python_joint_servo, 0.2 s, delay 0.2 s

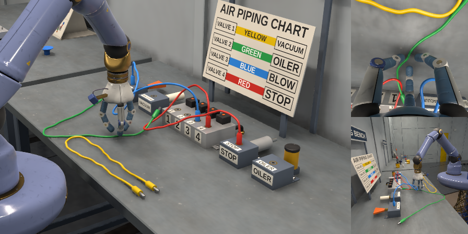R joints -33 39 20 99 -17 46 -34, 381 359 25, -1 0 -100, -9 100 0, 26, tips 0 -20 147, 18 11 147, -18 10 146. Torso joints 530. Base. Camera 273 -1147 714, 17 90 -40, 98 -18 1
arm.servo_j([-0.572, 0.682, 0.357, 1.725, -0.299, 0.796, -0.591])
arm.gripper.move(0.026)
arm.move_thumb(0.000, -0.020, 0.147)
arm.move_index(0.018, 0.011, 0.147)
arm.move_middle(-0.018, 0.010, 0.146)
torso.move(0.530)
base.move(0.000, 0.000, 0.000)

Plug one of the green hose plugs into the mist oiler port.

arm.servo_j([-0.582, 0.707, 0.348, 1.730, -0.311, 0.765, -0.580])
arm.gripper.move(0.024)
arm.move_thumb(0.000, -0.018, 0.147)
arm.move_index(0.016, 0.009, 0.147)
arm.move_middle(-0.016, 0.009, 0.146)
